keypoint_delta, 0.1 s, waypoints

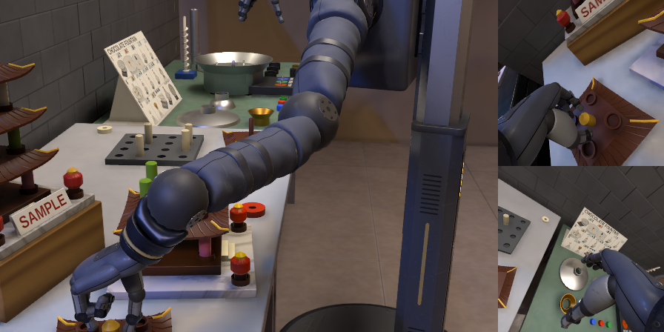R 36 224 1893, 0 100 0, -95 0 32, 96, tips 15 -12 123, 21 106 124, 4 106 125, -13 107 122, -28 104 102. L -185 490 743, 0 100 0, 99 0 -16, 21, tips 15 -21 124, 15 -72 126, 6 -43 74, -10 -41 66, -21 -39 60. Base. Camera 540, 0 34 94, 100 0 0

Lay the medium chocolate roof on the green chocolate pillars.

R500500500 L499506501502499499502500501t500500500i500500500m501500499r500500500l500500500 B500500500
